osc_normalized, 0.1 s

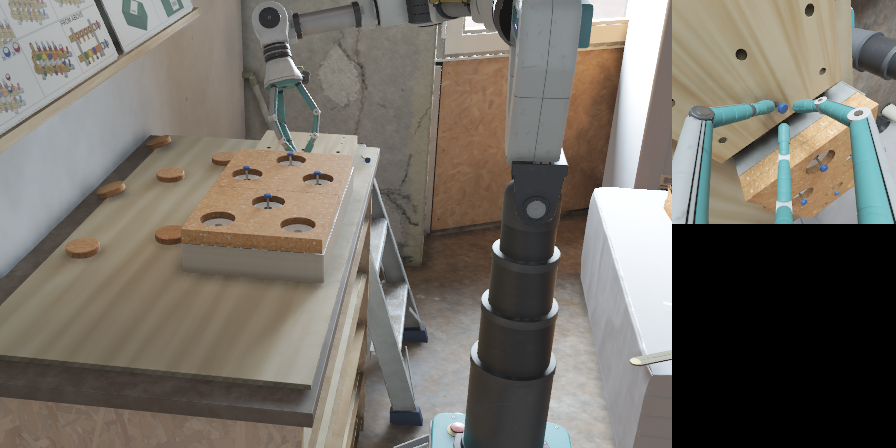R 478 -300 64, -28 42 -86, -46 73 51, 25, tips 0 -20 199, 16 9 200, -16 10 200. Base. Camera 169 1370 690, 12 -90 -43, -99 -14 1

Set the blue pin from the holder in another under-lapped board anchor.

[0.000, 0.000, 0.000, 0.000, 0.000, 0.000, 0.68, 0.000, 0.000, 0.000, 0.000, 0.000, 0.000, 0.000, 0.000, 0.000, 0.000, 0.000, 0.000]
